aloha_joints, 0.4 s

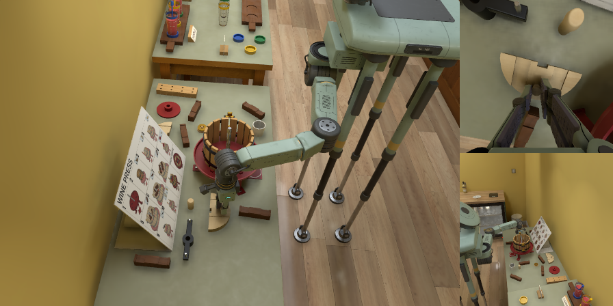R joints -89 91 88 69 89 92 6, 590 518 46, 0 -1 -100, 25 -97 1, 16. Torso joints 617. Base. Camera 623 1274 1180, -3 -67 -74, -100 -2 6
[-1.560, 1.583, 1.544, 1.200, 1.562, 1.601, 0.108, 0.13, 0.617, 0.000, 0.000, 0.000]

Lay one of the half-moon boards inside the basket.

[-1.560, 1.588, 1.541, 1.199, 1.559, 1.606, 0.108, 0.00, 0.617, 0.000, 0.000, 0.000]
